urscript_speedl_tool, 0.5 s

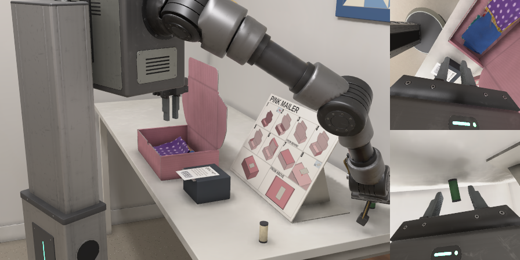R 518 595 1301, 31 52 79, -93 0 36, 61. L -75 411 1512, 0 100 0, 71 0 70, 26. Base. Camera 1412, 0 29 96, 100 -1 0

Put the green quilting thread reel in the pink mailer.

speedl(in_tool([0.001, -0.001, 0.040, 0.00, 0.01, -0.01]), a=5) # right
rq_move(115) # right
speedl(in_tool([0.000, 0.000, 0.000, 0.00, 0.00, 0.00]), a=5) # left
rq_move(194) # left
set_base([0.000, 0.000, 0.000])
